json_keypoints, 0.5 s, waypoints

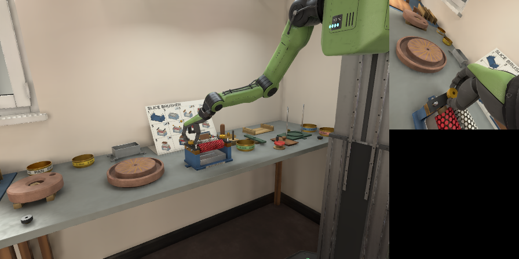R 430 -473 126, 2 -8 -100, 64 -77 8, 23, tips 15 29 124, 24 67 125, 7 67 125, -10 41 63. Base. Camera 829 452 438, -40 -88 -25, -90 42 -5
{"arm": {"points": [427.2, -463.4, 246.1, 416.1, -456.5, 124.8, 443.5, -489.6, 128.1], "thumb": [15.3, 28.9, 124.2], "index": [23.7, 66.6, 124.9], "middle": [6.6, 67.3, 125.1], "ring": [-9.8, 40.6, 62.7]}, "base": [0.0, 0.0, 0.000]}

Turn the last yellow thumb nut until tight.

{"arm": {"points": [426.6, -487.9, 246.6, 436.8, -461.2, 129.2, 426.4, -486.7, 125.8], "thumb": [16.7, 45.6, 119.4], "index": [22.7, 60.1, 123.8], "middle": [5.6, 58.7, 122.9], "ring": [-9.8, 41.7, 57.1]}}
